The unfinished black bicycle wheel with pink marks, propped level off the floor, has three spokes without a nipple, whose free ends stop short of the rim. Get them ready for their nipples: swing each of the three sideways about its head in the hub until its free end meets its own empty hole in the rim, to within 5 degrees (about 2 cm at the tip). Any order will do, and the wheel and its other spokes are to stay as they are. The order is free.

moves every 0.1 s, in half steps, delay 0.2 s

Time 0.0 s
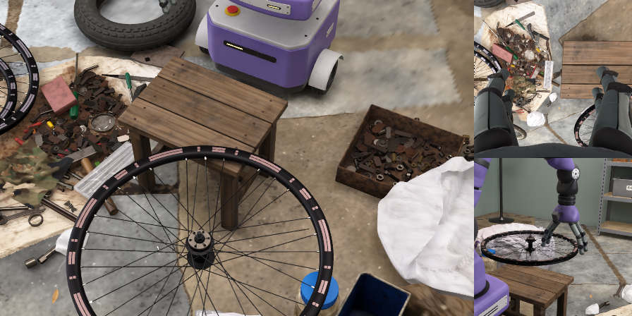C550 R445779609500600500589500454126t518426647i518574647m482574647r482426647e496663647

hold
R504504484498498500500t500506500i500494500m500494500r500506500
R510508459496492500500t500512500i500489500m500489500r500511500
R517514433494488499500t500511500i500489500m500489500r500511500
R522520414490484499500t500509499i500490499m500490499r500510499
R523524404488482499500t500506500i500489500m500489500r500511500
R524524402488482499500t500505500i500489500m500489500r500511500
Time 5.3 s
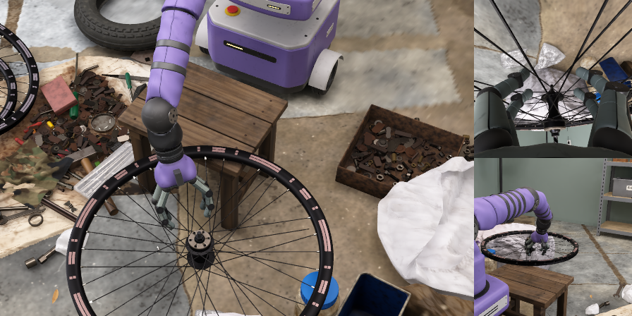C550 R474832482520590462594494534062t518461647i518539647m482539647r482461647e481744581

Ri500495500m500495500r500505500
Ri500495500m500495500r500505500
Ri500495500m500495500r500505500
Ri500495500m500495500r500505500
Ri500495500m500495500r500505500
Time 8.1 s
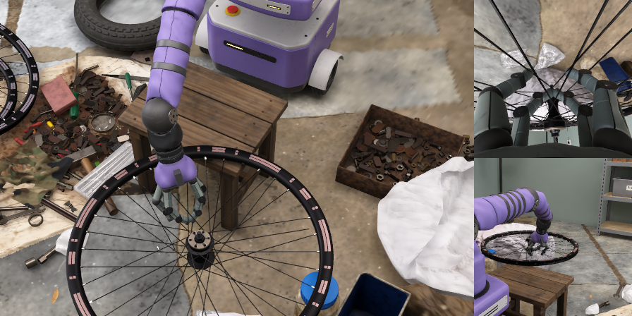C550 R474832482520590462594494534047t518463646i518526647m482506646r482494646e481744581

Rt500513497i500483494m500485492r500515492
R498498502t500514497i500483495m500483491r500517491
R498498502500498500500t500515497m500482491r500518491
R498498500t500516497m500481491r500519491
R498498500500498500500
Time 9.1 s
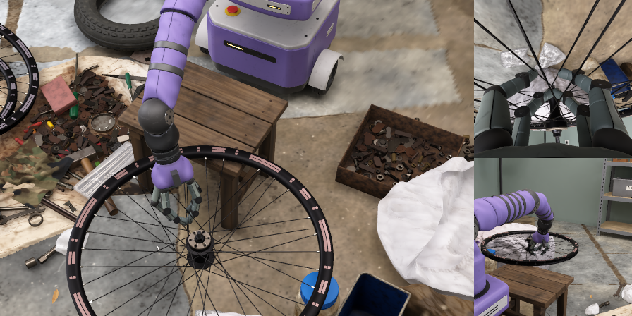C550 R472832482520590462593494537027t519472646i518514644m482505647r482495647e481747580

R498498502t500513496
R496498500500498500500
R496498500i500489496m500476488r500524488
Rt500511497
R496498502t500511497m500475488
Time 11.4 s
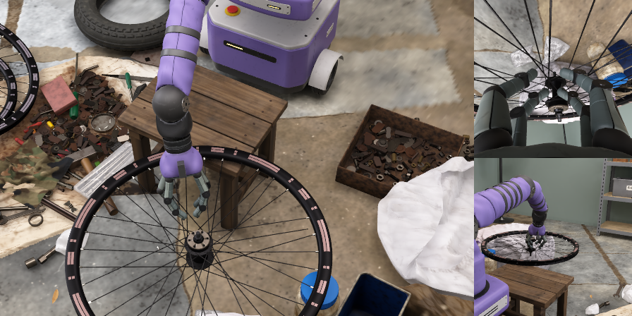C550 R477820480509590458599494508049t518461647i518527646m482528646r482472646e486730581

R539474508500532500500t500491500m500510501r500490501
R539480510500532500500t500498500i500507500
R539490510500532500500t500502500
R537496508500530500500t500503500
R532502505500526500500t500504500
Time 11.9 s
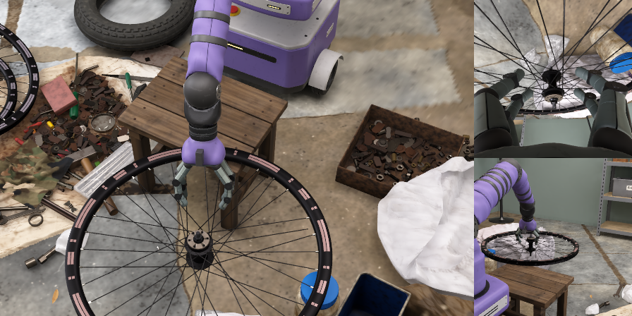C550 R488815482496590457597494478075t518451647i518542647m482542647r482458647e501717580

R524504504500520500500t500504500
R514506503502512500500t500505500
hold
R500500500500500500500
hold
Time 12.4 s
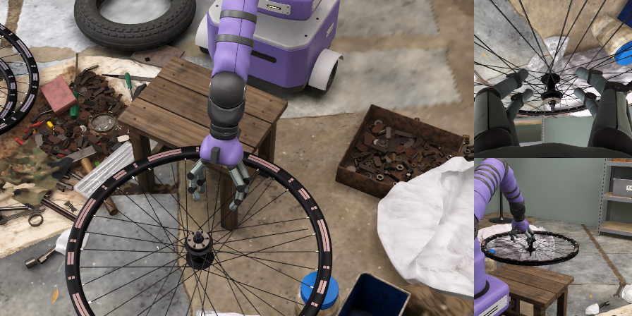C550 R492816483491590458594494465069t518458647i518542647m482542647r482458647e510716579

R500502500
R500518498
R501536494
R498550496
R498554498
R498546500
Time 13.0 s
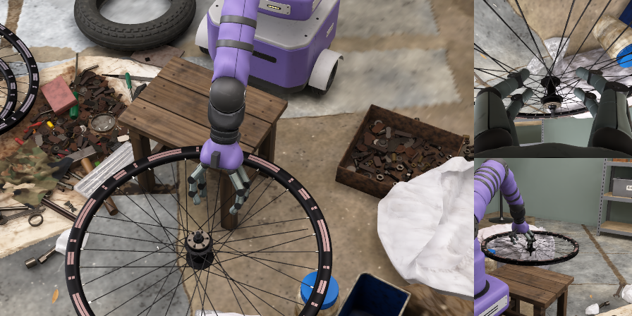C550 R492823482491590458594494466069t518458647i518542647m482542647r482458647e510721577

R498532500
R498520500
R498514500
R500508500
hold
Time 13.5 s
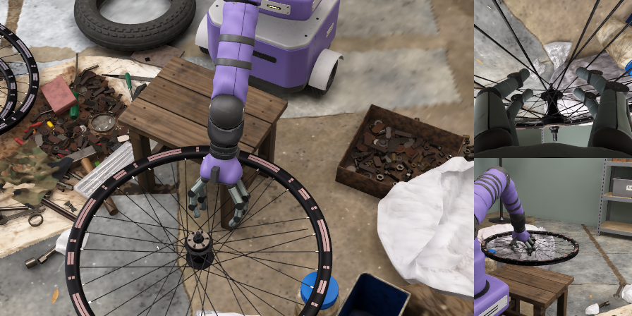C550 R491832482491590458594494466069t518458647i518542647m482542647r482458647e509728575

hold
hold
Rt500505500i500495500m500495500r500505500
hold
Rt500505500i500495500m500495500r500505500
Rt501500500i500495500m500495500r500505500
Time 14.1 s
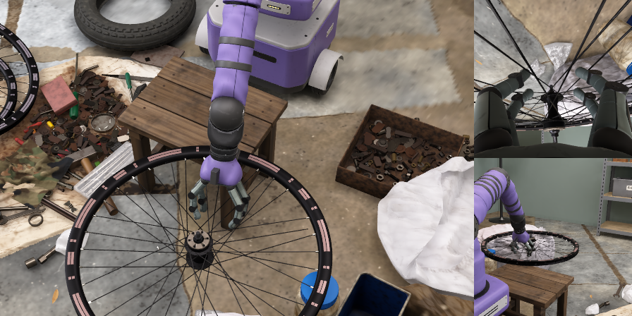C550 R491832482491590458594494466063t518461647i518539647m482539647r482461647e509728575

Ri500495500m500495500r500505500
Rt500499500i500495500m500495500r500505500
Ri500495500m500495500r500505500
Ri500495500m500495500r500505500
Ri500495500m500495500r500505500
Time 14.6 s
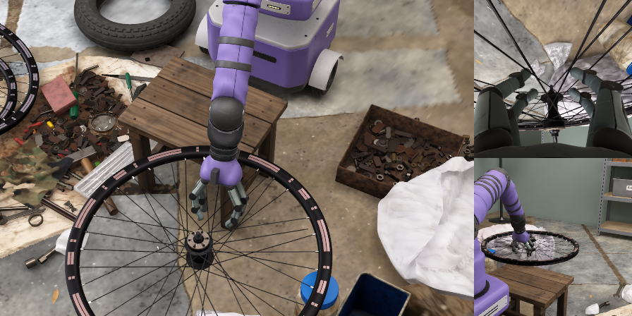C550 R491832482491590458594494466057t518460647i518532647m482533647r482468647e509728575

Ri500494500m500495500r500505500
Ri500494500m500495500r500505500
Ri500494500m500495500r500505500
Ri500499500m500495500r500505500
Rm500495500r500505500
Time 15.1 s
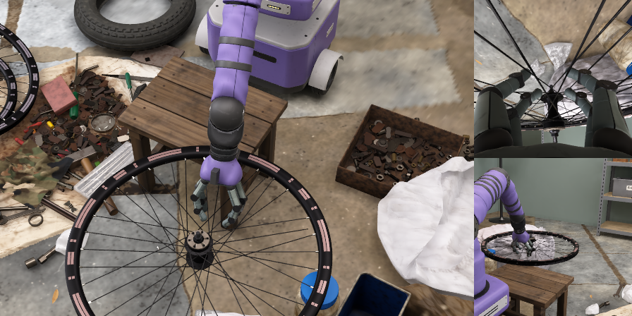C550 R491832482491590458594494466050t518460647i518526647m482524647r482476647e509728575

Rm500495500r500505500
Ri500500499m500495500r500505500
Rm500495500r500505500
Rm500495500r500505500
Rm500495500r500505500
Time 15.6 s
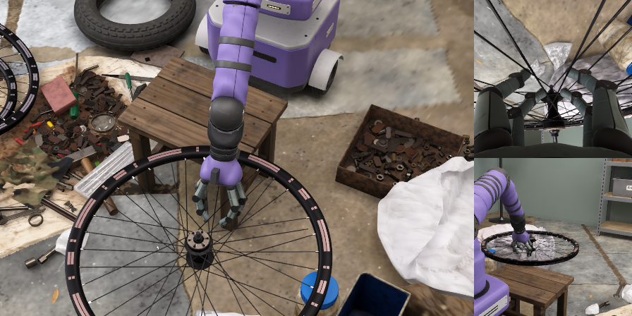C550 R491832482491590458594494466051t518460647i518527647m482517647r482483647e509728575

Rm500495500r500506500
Rm500495500r500506500
Rm500494500r500506500
Rm500494500r500506500
Rm500494500r500505500
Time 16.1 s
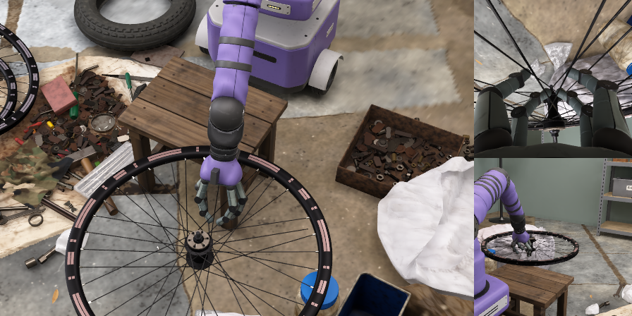C550 R491832482491590458594494466051t518460647i518527647m482509647r482492647e509728575

Rt500503499i500496499m500496498r500504498
Rt500508499i500489497m500491495r500509495
Rt500507499i500490497m500492495
Rt500507499i500490498m500491496r500509496
Rt500508499i500489498m500490496r500510496
Ri500489497
Ri500488497r500511495
Rt500508499m500489495
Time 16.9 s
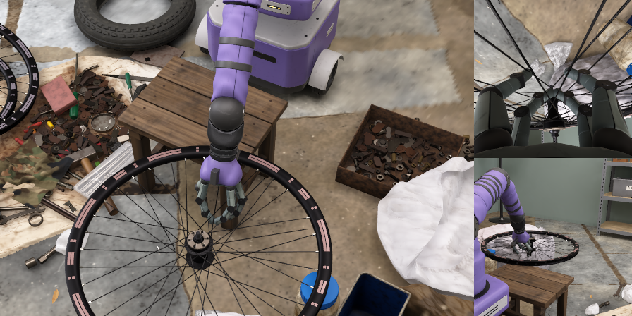C550 R491832482491590458594494466046t518462646i518524646m482506646r482495646e509728575

R500498502
R498498502500498500500t500510499i500488497m500488495r500512495
R496498502t501511498i500487496m500486493r500514493
R496498502500498500500t501511498i500486496m500485493r500516493
R498498502t500511498i500485495m500483492r500517492
